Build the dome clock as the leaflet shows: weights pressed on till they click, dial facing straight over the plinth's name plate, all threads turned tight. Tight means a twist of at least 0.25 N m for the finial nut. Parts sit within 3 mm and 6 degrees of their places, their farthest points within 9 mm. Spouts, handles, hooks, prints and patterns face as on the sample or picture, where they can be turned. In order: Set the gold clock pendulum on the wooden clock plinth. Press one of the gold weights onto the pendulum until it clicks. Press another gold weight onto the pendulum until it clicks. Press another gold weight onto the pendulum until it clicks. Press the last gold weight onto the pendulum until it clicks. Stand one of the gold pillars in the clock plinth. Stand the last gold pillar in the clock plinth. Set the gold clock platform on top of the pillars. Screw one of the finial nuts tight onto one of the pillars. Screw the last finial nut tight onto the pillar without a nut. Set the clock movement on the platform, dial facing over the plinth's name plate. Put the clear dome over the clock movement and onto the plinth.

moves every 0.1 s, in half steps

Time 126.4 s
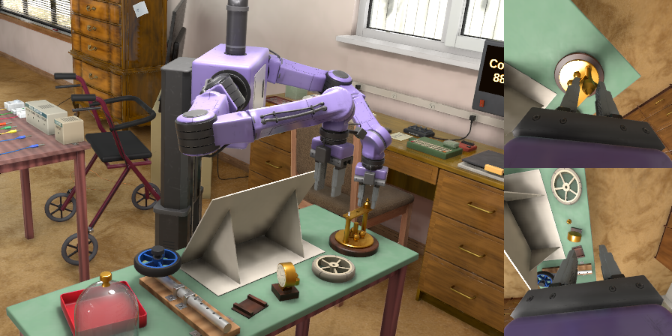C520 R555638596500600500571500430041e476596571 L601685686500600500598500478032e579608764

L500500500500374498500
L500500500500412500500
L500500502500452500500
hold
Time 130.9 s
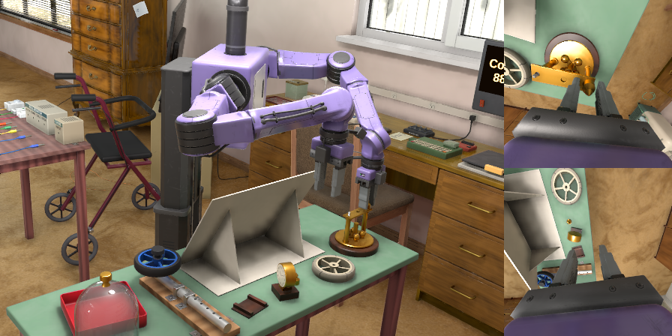C520 R555638596500600500571500430041e476596571 L601685686501600501566499575032e579590757

L500496502500474500500
L502496502500436500500
L500498500500400500500
L500500500500374500500
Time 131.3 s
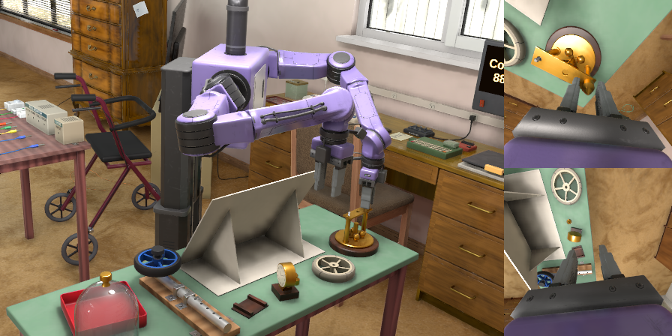C520 R555638596500600500571500430041e476596571 L601685686501600501532499595032e579591757

L500500500500364498500
L500500500500360498500
L500500500500360498500
L500500500500360498500
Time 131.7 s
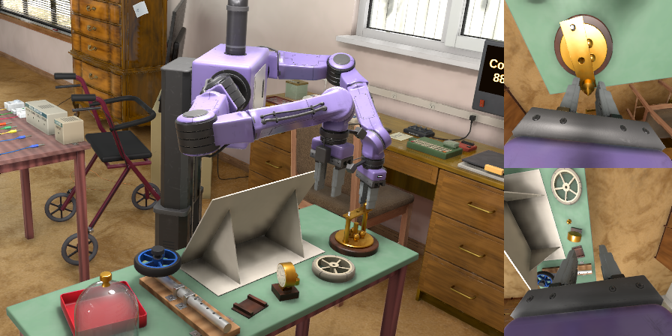C520 R555638596500600500571500430041e476596571 L601685686501600502453499588032e580592758

L500500500498360498500
L500500500498360500500
L500500500500360500500
L500500500500360500500
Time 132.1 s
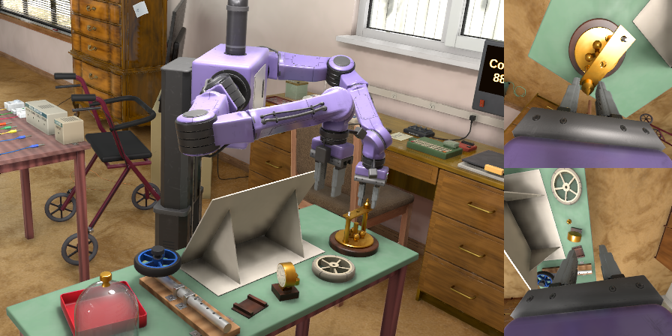C520 R555638596500600500571500430041e476596571 L602685686500600501403499526032e580594759

L498500500500362498500
L498500500500362498500
L498500500500360498500e499518512
L500500500500360498500
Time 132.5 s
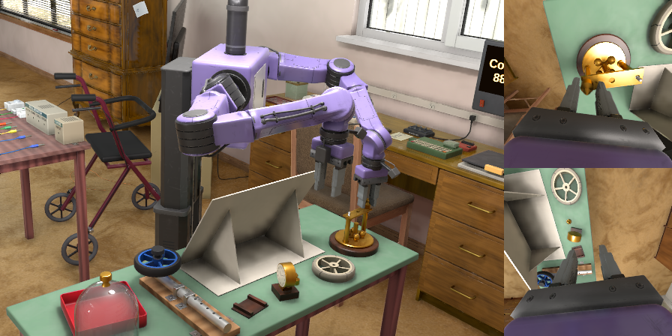C520 R555638596500600500571500430041e476596571 L601685686500600501415500448032e580597760

L500500502500360498500
L500500500500360498500
L500500500500360500500
L500500500500360500500
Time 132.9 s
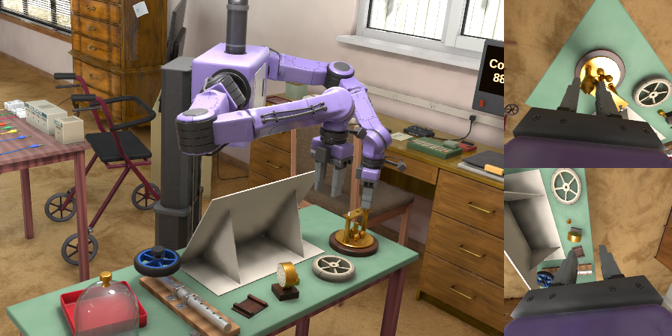C520 R555638596500600500571500430041e476596571 L601685686499600501480500402032e580600761

L500500500500368500500
L500500500500406498500
L500500500500450498500
hold
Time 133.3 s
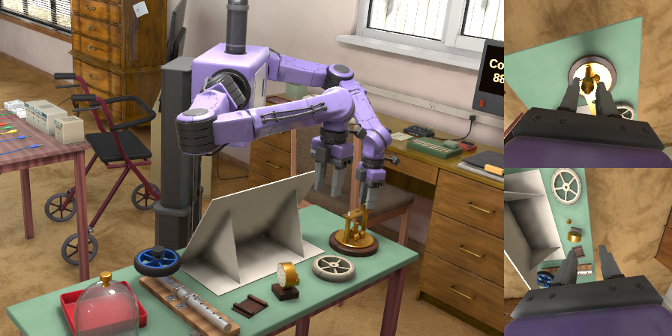C520 R555638596500600500571500430041e476596571 L601685686500600500531500405032e579602762

L500500500500496500481
hold
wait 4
L500504500
L500508500500508500500
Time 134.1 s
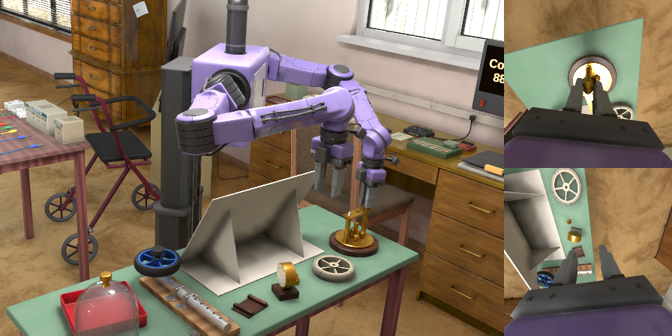C520 R555638596500600500571500430041e476596571 L601685686500600500532500405022e579602762

L500510500500544500500
L500510500500586502500
L500510500500618502500
L500510500500634502500
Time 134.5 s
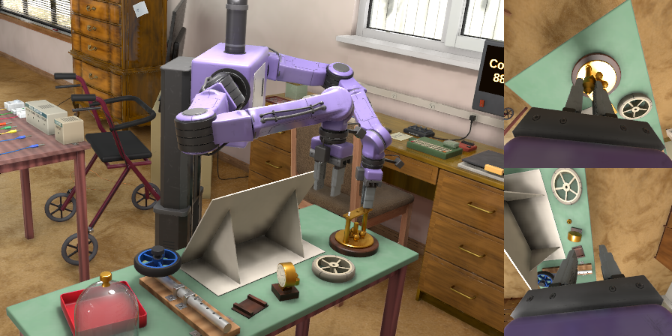C520 R555637596500600500571500430041e476595571 L601685686500600500494500400022e579601761

L500510500500638502500
L500508500500638502500
L500508498500638502500
L500508498502638502500
